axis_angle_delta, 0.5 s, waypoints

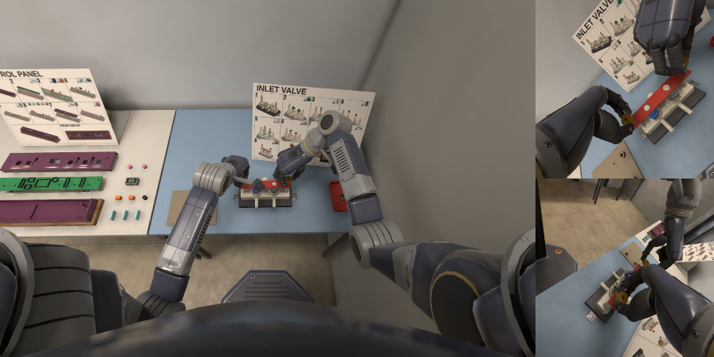R 451 -70 150, -1 0 -100, -28 96 0, 16, tips 14 31 124, 24 62 126, 6 61 125, -10 42 56, -22 42 51. L 447 85 150, -1 0 -100, -97 23 1, 16, tips 15 -31 124, 23 -61 125, 6 -62 125, -10 -42 56, -22 -41 51. Base. Head 0 62. Camera 100 -1 818, 47 0 -88, 0 -100 0

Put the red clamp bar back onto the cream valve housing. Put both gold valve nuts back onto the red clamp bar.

right position: 0.3 0.1 -0.5; rotation: 0.01 -0.41 0.91 1.1; gripper: 0.1; thumb: 0.3 2.2 -0.7; index: -0.2 -1.3 -0.5; middle: 0.0 -0.9 -0.4; ring: 0.0 0.0 0.1; little: 0.0 0.0 0.0
left position: 0.3 0.0 -0.5; rotation: 0.01 -0.41 0.91 1.1; gripper: 0.1; thumb: 0.1 -1.9 -0.7; index: -0.2 0.9 -0.3; middle: 0.0 1.0 -0.4; ring: 0.0 0.0 0.0; little: 0.0 0.0 0.0
base: 0.0 0.0 0.0
head: -0.1 -0.1
